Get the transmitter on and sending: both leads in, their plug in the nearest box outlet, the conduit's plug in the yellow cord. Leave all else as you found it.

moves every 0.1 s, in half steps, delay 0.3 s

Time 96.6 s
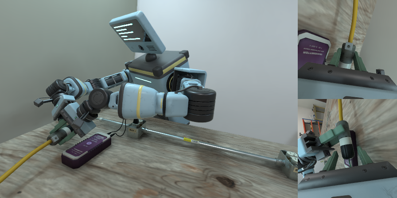C516 R428574389553552433442580516064e416558500 L423578374428569494432430519037e539535368

R495492511 L498502499497500493500
R489482519 L495506494497498488500
R480470532 L492512487495494479500e463478508
R474460543 L492516480497490470500
R478450551 L492516477494488467500
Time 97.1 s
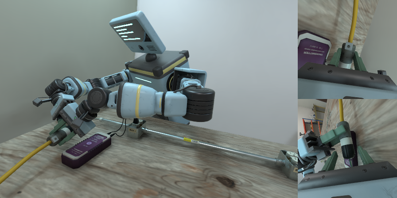C516 R427572390553552433442580516064e415558501 L423579373431572492428433518037e537535369

R486446554 L495520477494488467500
R499436556 L495514477494488467500
R507432559 L495514477494488467500
R511428560 L495514477494488467500
R510432559 L495514477494488467500
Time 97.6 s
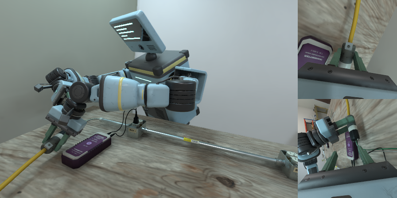C516 R422559404553552433442580516064e406554512 L421583367457589484410458511037e522529373

R509448546 L495514477493486468500
R505464531 L495514477493486468500
R504480515 L495516479494490471500
L496516485495492477500
L498518489493494485500
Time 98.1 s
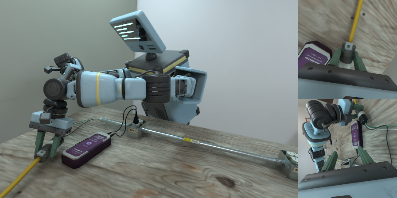C516 R425543417553552433442580516064e400550522 L420587361488597477401488500037e502528383

L500520493496496492500
L501518496497498498500
L500514497497500500513
hold
L500502500500500500500
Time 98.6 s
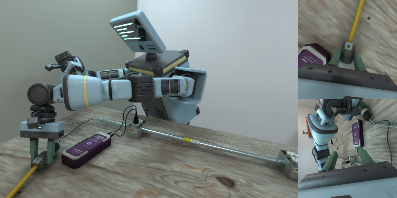C516 R425542418554552434442580515064e400549522 L419592359502597474400501496037e493532390

hold
hold
hold
hold
hold
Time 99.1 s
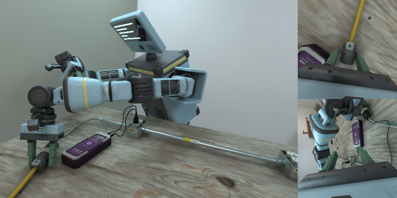C516 R425542418554552434442580515064e400549522 L419593359502596474400500496050e493532390

R498500499
hold
hold
hold
L499486504
L499468509
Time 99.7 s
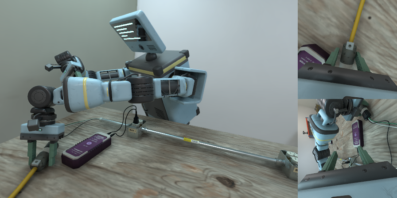C516 R425543417554552434442580515064e400549522 L419593359502596474400500496050e493532390

L501450513
L504442518499504502460
L512452521498514503460
L519468521495522507460
L526484521494528508470
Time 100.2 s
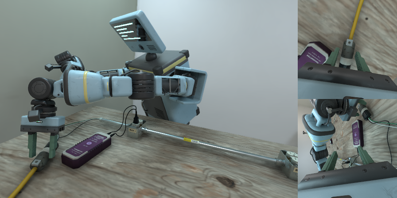C516 R425542417554552434442580515064e400549522 L419584361501596473400500497044e495527389

L531494522494532508500
L532498520493534510500
L531498522491534509500
L533496523489534509500e559488473
L533496523489534509500
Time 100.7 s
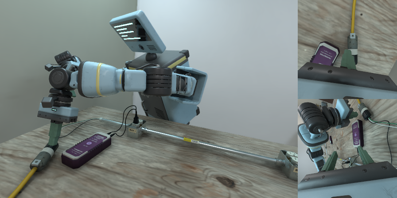C516 R425543417554552434442580515064e400549522 L426579367486594469403493524000e511522379

L533496523489532509500
L531496522487532508500
L531496522485532507500
L533496523485532507500
L533496523483532507500
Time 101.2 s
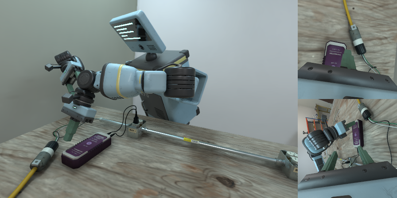C516 R425543417554552434442580515064e400549522 L435578373468588466416490553000e527521373

L531496522483530507500
L531496522483530507500e549500493
L529498521483528507500
L524508517484520506500
L515516510489512505500
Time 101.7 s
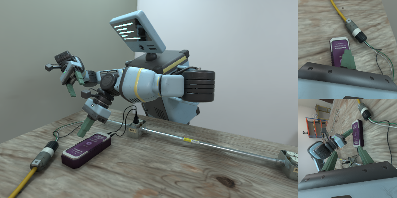C516 R425543417554552434442580515064e400549522 L443577380452580464436495577000e540522370

L507524505
L502520501500502500500
L500512500
hold
L500502500
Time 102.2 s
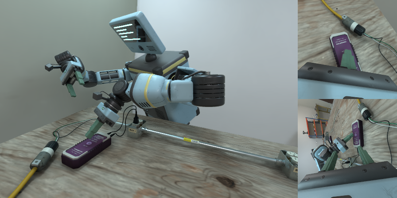C516 R425543417554552434442580515064e400550522 L447581382446576464445500583000e545525369

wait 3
L500506500
L500514500498502499500
L500520500
L500518500
L500514500
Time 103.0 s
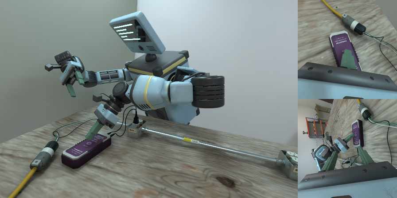C516 R425542417554552434442580515064e400550522 L447582382446576464445500583000e545526369

L500512500
hold
L500508500
L500496500e496490502
L503478500e503484502
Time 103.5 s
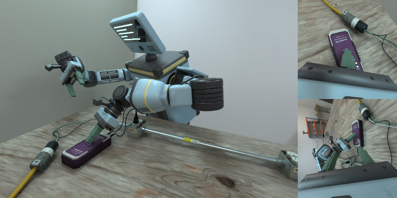C516 R425542418554552434442580515064e400550522 L447585382445575463445501584000e544527368

L511452498e519476504
L526434499500500500540
L547424497500498500540
L563418494502498501540
L573420494502500501540
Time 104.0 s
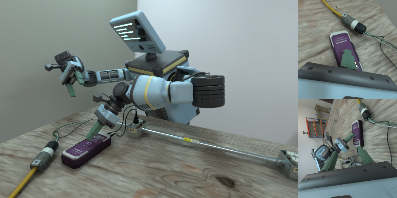C516 R425543417554552434442580515064e400550522 L449578382446576464445501584000e548523369

L573424494500500500540e581490514
L560438496498500499526
L544456497
L524478497501500498500
hold
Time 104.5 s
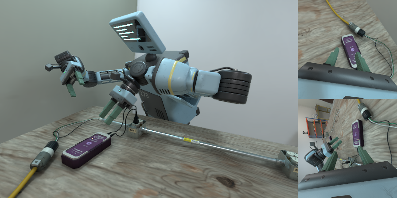C516 R425542417554552434442580515064e400549522 L466557381445575464445500583065e568520372

hold
hold
hold
hold
hold
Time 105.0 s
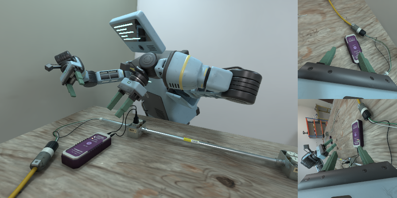C516 R425543417554552434442580515064e400549522 L470553381446576464445500584070e571521372

hold
hold
hold
hold
hold
